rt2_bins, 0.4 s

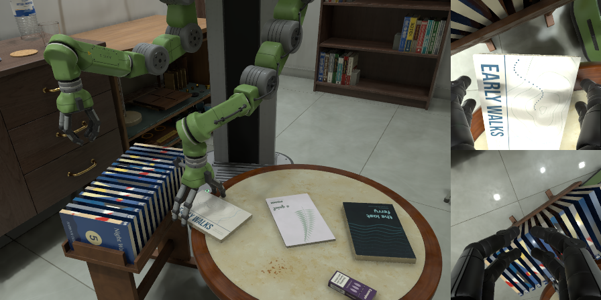R 477 -410 662, 0 0 -100, -75 67 0, 14, tips 18 -16 146, 18 15 146, -18 15 147, -18 -15 147. L 528 -54 476, 0 0 -100, -86 51 0, 126, tips 18 83 141, 18 -83 141, -18 -83 142, -18 83 141. Base. Camera 1370 187 1150, -86 -16 -49, -17 99 -4

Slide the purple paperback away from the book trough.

0 128 128 128 128 128 128 226 128 128 128 128 128 128 128 128 128 128 128 128 127 135 150 128 128 127 0 128 126 130 128 132 130 128 133 130 128 124 130 128 128 128
